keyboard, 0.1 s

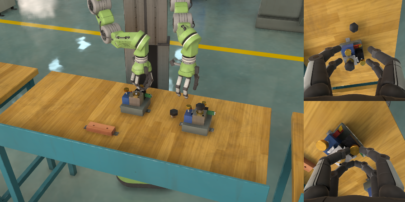R -62 878 1380, 0 100 1, 87 0 50, 17, tips 18 -16 146, 18 18 146, -18 4 141, -18 -5 141. L 146 816 1249, 0 100 0, 54 0 84, 64, tips 19 40 147, 18 -40 147, -18 -40 147, -18 40 147. Base. Camera 991, -1 57 82, 100 2 0

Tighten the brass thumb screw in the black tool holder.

R> a4 e13 x15
